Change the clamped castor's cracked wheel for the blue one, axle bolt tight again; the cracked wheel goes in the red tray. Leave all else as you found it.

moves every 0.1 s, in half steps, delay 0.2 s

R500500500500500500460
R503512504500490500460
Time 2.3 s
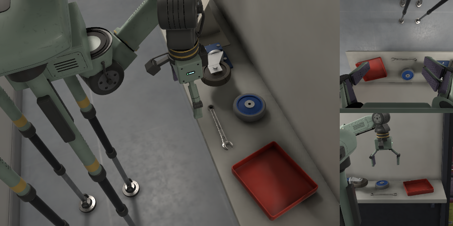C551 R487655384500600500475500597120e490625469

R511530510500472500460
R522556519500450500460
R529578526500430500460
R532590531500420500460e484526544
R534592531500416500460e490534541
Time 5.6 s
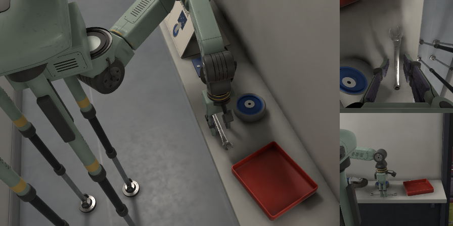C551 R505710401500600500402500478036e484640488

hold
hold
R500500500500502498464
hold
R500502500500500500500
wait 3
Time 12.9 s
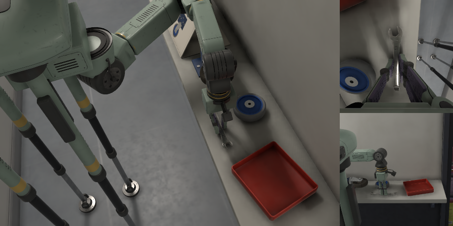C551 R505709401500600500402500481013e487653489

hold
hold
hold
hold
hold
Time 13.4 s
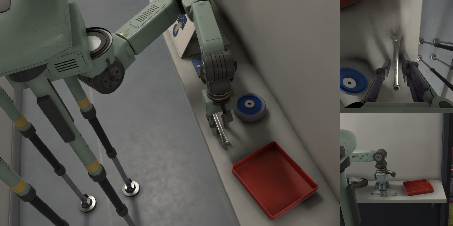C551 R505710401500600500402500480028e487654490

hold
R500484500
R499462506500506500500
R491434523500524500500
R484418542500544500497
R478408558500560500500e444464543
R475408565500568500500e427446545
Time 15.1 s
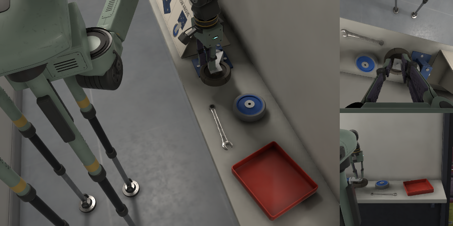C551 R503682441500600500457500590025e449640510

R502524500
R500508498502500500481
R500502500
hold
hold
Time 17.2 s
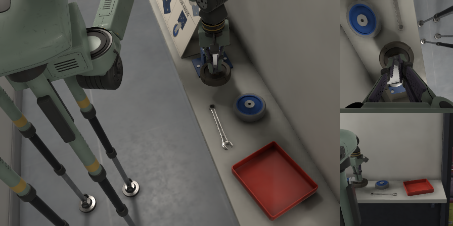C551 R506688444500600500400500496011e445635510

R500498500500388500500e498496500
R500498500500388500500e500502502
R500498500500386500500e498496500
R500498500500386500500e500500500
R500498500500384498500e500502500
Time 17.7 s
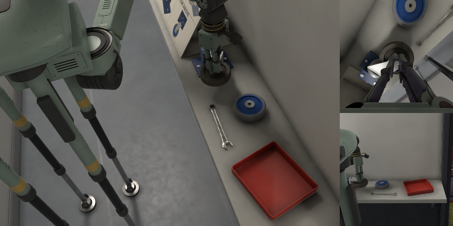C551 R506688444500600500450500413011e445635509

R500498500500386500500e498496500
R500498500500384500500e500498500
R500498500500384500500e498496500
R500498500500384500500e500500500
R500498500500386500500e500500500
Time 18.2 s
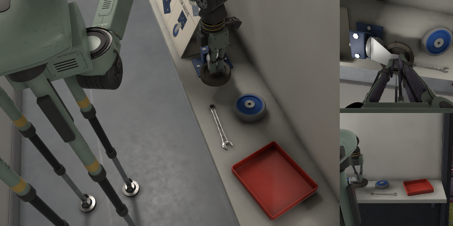C551 R506688444500600500549500413011e445634509

R500498500500386500500e498496498
R500498500502390500500e502500500
R500498500502408500500e500498500
R500498502500428500500
R500498502500458500500
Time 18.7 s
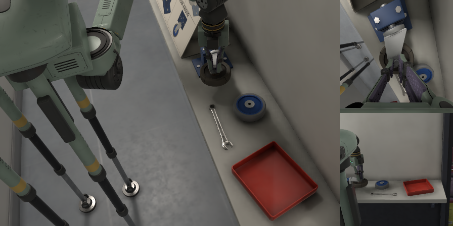C551 R506688444500600500600500494011e445634509

hold
hold
hold
R500498502500500500510
hold
hold
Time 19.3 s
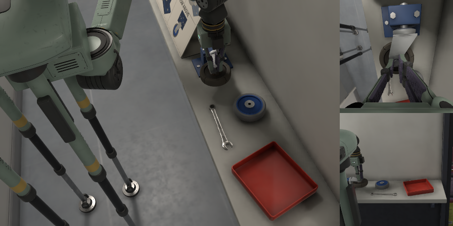C551 R506688444500600500598500519011e444632509

hold
hold
hold
R500502500502514500500
R500500500502536500500
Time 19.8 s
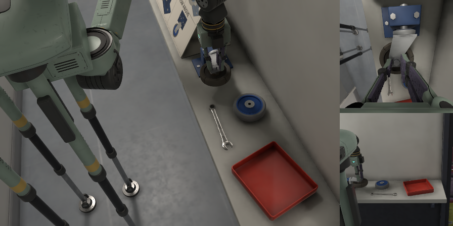C551 R506688444500600500598500519021e443632509

R500500500500566500500
R500500500498596500500e524554513
R500500500500614500500
R502500500500622500500e519538507
R500500498500622500500e512522502
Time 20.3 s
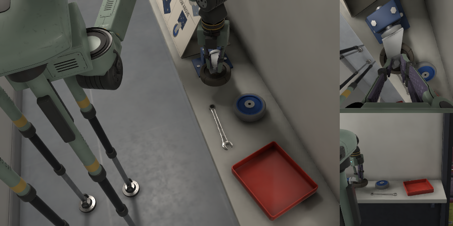C551 R506688444500600500594500466021e446638510

R500500500500620500500e502504500
R500502500500620500500e496492499
R500500500500622500500e498496500
R500500500500620500500e498496500
R502500500500620500500e502506502
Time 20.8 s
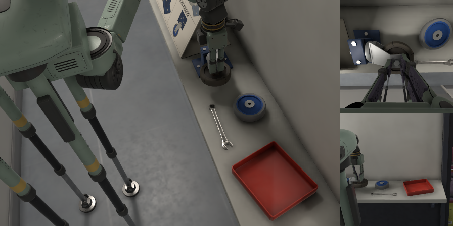C551 R506688444500600500512500401021e449643511

R500500500500622500500e500500500
R500500498500620500500e500500500
R500500500500620500500e500500500
R500500500500622500500e500500500
R500500500500620500500e504508501
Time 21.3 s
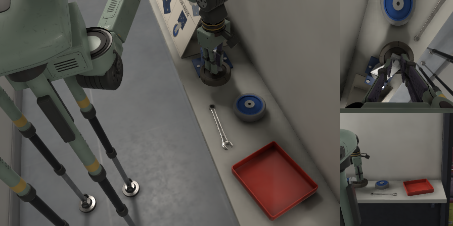C551 R506688444500600500418500442021e449644511

R500500500500620500500e500500500
R500500500500620500500e502504500
R500500500500620500500e500500500
R500500498500620500500e496488497
R500500500500622500500e500498500
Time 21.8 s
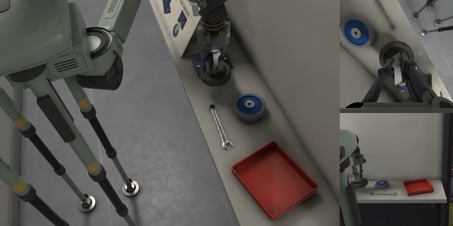C551 R506688444500600500411500545021e449644512

R498500500500622500500e500500500
R500500500500622500500e502504500
R500500500500608500500e498494498
R500500500500588500500
R500500502500558500486
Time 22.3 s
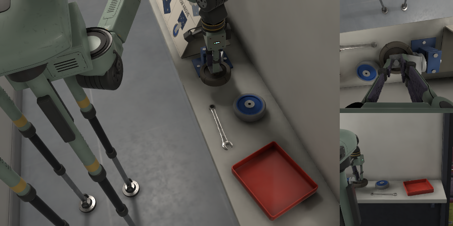C551 R506688444500600500498500600021e449644511

R500500500500528500500
hold
hold
hold
hold
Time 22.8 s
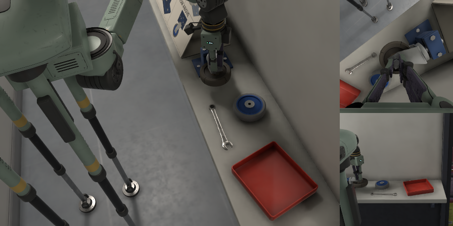C551 R506688444500600500533500594012e450646512

hold
hold
R500500500500486500500
R500500500500464500500
R500500500500432500500e483462494
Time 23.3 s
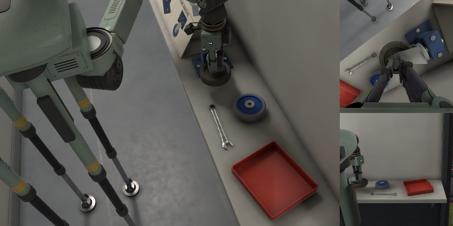C551 R506688443500600500532500595011e450646512

R500500500500402500500
R500500500500386500500
R500500500500380500500e485466492
R500500500500378500500e496490497
R500500500500378500500e498494498
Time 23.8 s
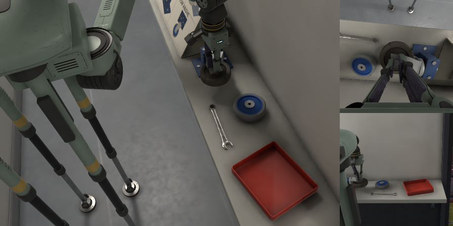C551 R506688443500600500467500595011e446637510

R500500500500376500500e500500500
R500500500500376500500e500500500
R500500500500376500500e500498500
R500500500500376500500e502504502
R500500500500378500500e498498500
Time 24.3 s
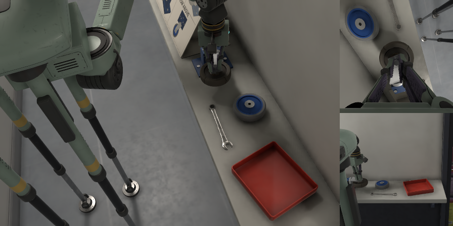C551 R506688444500600500400500503011e445635510

R500500500500378500500e498496498
R500500500500378500500e502502500
R500500500500378500500e502504502
R500500500500378500500e500500500
R500500500500378500500e500500500
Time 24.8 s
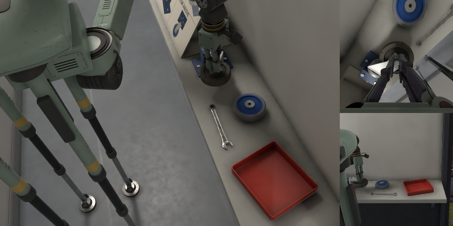C551 R506688444500600500452500412011e445635509

R500500500500378500500e498496500
R500500500500376498500e498498500
R500500500500378498500e502506502
R500498500500376500500e498496500
R500498500500376500500e500496498
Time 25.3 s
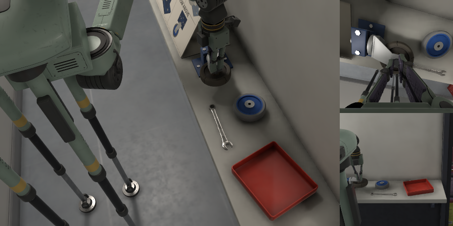C551 R506688444500600500556500417011e445634509

R500498500500376500500e502504500
R500500500500390500500e500500500
R500500500500408500500
R500500502500440500500
R500500502500472500500
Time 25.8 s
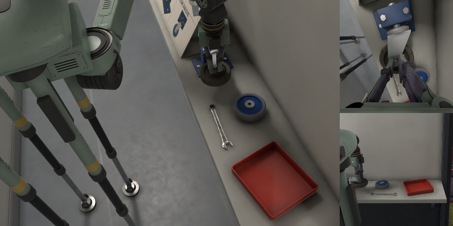C551 R506688444500600500600500507011e445635509

hold
hold
R500500502500502500510
hold
hold
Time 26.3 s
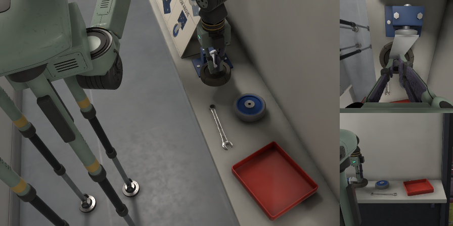C551 R506688444500600500597500526011e443631508

R500500500
R500500498500504500500
R500500500500524500500e507516505
R500500500500550500500
R500500500500582500500
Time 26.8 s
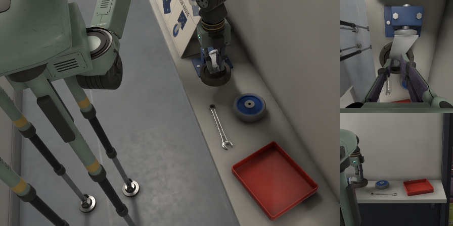C551 R506688444500600500597500523021e443631508

R500500500500606500500e526556514
R500500500500618500500
R502500500502620500500e516526504
R502500500502620500500e504500499
R500500500500622500500e500500500
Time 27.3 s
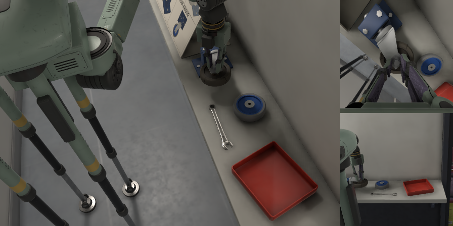C551 R506688444500600500582500442021e448643511

R500500500500620500500e498500502
R500500500500620500500e502508502
R500500500500620500500e498500500
R500500498500622500500e500504502
R500500500500620500500e500500500
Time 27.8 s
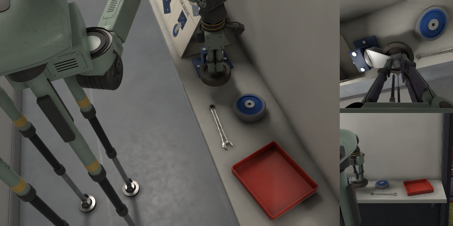C551 R506688444500600500498500400021e449644511

R500500500500620500500e496492499
R500500500500620500500e500498498
R500500500500622500500e498498500
R500502498500620500500e502504500
R500500500500622500500e500500500
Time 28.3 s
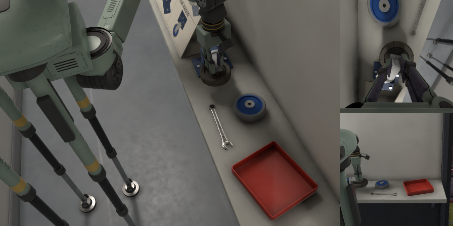C551 R506688444500600500406500465021e449643511

R500500500500620500500e500500500
R500500500500620500500e504506501
R500500500500622500500e502500498
R500500500500622500500e498492498
R500500500500620500500e500498498
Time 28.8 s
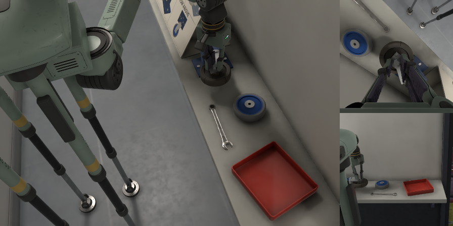C551 R506688443500600499425501567021e449644512

R498500500500620500500e501494496
R500500500500600500500e502500498
R500500500502576500485
R500500500500542500500
R500500500500516500500
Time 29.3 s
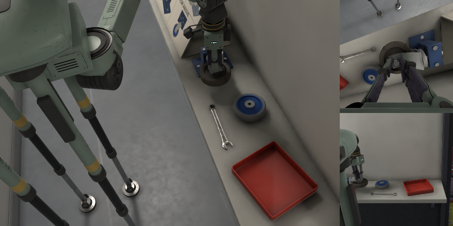C551 R506688443500600500514501599021e449643511

hold
hold
hold
hold
hold
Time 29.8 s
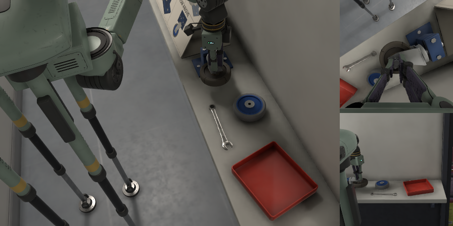C551 R506688443500600500526500596011e450646512

R500500500500496500500
R500500500500476500500
R500500500500450500500
R500500500500418500500
R500498500500394500500e473444488
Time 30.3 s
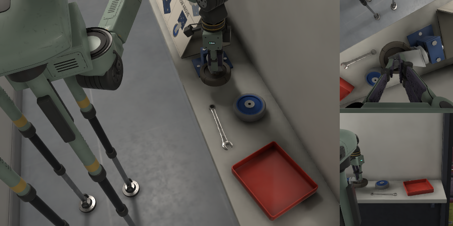C551 R506688443500600500515500599011e450645511

R500498500500380500500e477450489
R500500500500380500500e487472494
R500498500500378500500e498498500
R500498500500380500500e498498500
R500498500500378500500e498498500
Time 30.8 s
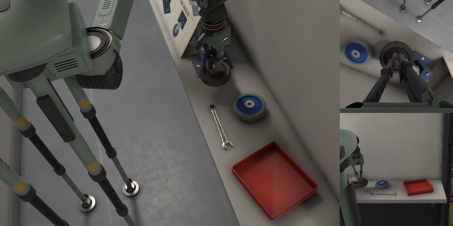C551 R506688443500600499427500568011e445635510

R500498500500378500500e502502500
R500498500500378500500e502506502
R500498500500376500500e500498500
R500498500500380500500e500498500
R500498500500380500500e498498500
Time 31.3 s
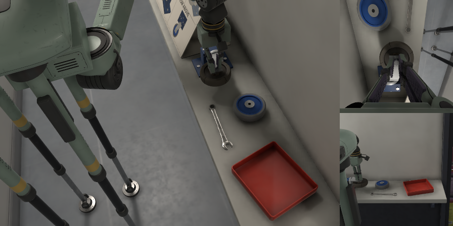C551 R506688444500600500406500467011e445635510

R500498500500380500500e500498498
R500498500500378500500e500500500
R500498500500378500500e498494498
R500498500500380500500e500498500
R500498500500376500500e504506501
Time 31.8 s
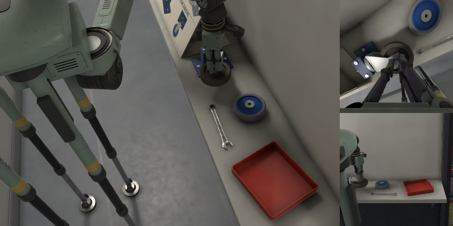C551 R506688444500600500485500401011e445635510

R500498500500378500500e500496498
R500498500500378500500e500496498
R500498500500378500500e502502500
R500498500500378500500e498496498
R500498500500384500500e500498498
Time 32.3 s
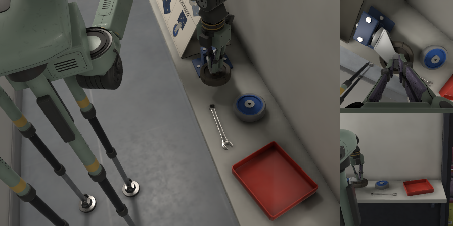C551 R506688444500600500581500442011e445634509

R500498500500400500500e498494498
R500498502500424500500
R500498502500458500500
hold
hold
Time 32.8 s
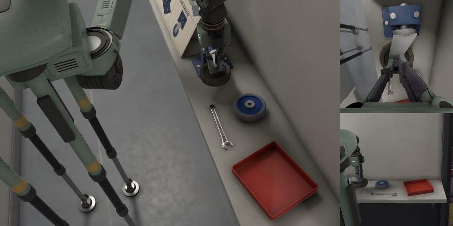C551 R506687444500600500597500523011e444633509

hold
R500500502502500500510
hold
hold
R500500500
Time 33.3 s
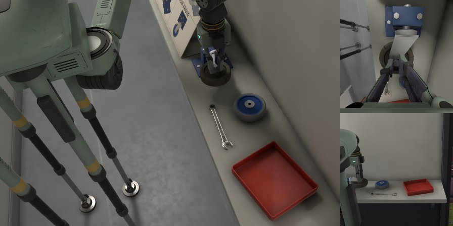C551 R506687444500600500596500526015e443631508

R500500500500514500500
R500500500500538500500
R500500500500566500500e516542514
R500500500500596500500
R500500500500616502500
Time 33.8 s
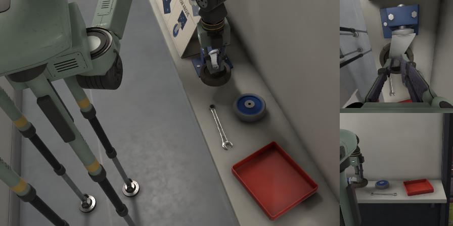C551 R506687444500600501600500509021e444633509

R500500500500622502500e517534506
R500500498500622500500e512522504
R500500500500622500500e502504500
R502500500500622500500e496494499
R502500500500620500500e498498500
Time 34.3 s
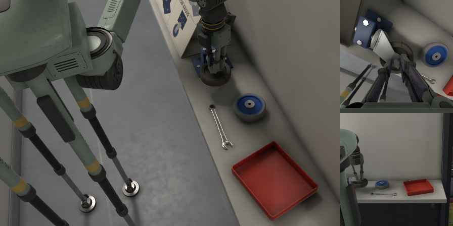C551 R506687444500600500559500419021e449644511

R500500500500620500500e498498500
R500500500500620500500e502506502
R500500500500624500500e500500500
R500500500500620500500e500500500
R500500500500620500500e500502500
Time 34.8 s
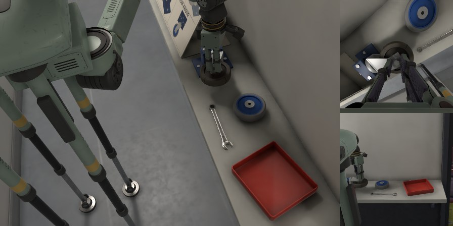C551 R506687444500600500466500406021e449643511

R500500500500620500500e500500500
R500500498500620500500e500500500
R500500500500622500500e498496500
R500500500500620500500e500500500
R500500500500622500500e502504500
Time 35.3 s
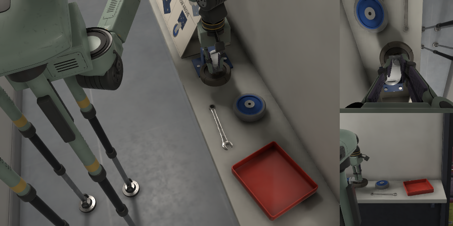C551 R506687443500600500400500496021e449644511

R498500498500620500500e500500500
R500500500500620500500e504506501
R500500500500620500500e500498500
R500500500500620500500e496490497
R500500500500608500500e498494498
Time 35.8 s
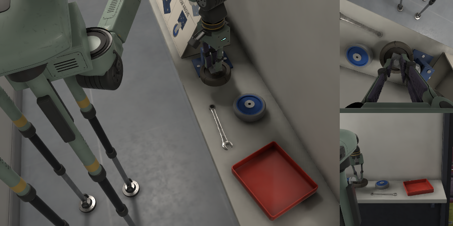C551 R506687444500600499451500587021e449644511

R500500500500592500500
R500500500500558500486
R500500500500526500500
hold
hold
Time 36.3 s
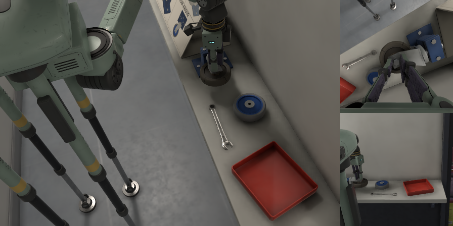C551 R506687444500600499525501597017e450646512

hold
hold
hold
hold
R500500500500488500500
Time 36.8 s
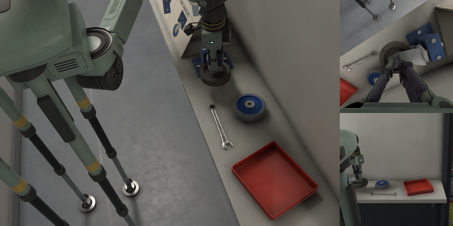C551 R506687443500600499526501597011e450647512

R500500500500464500500
R500500500500434500500
R500500500500406500500e477448491
R500500500500386500500
R500500500500380500500e481458489
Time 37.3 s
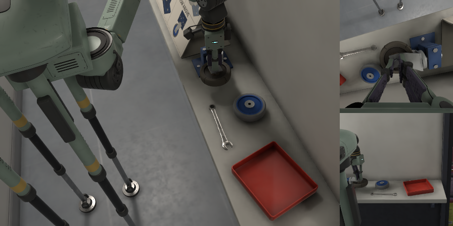C551 R506687443500600499501501600011e449643511

R500500500500380500500e491482495
R500500500500380500500e498496498
R500500500500378500500e504508503
R500500500500378500500e500498500
R500500500500380500500e500496498
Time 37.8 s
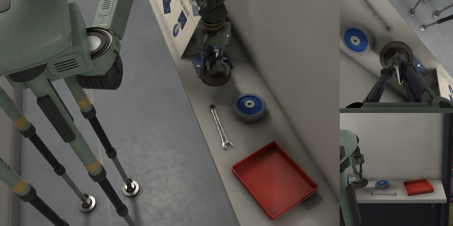C551 R506687444500600500409501541011e445635509

R500500500500378500500e502502500
R500500500500380500500e502504500
R500500500500378500500e502502500
R500500500500378500500e498500502
R500500500500378500500e496494499
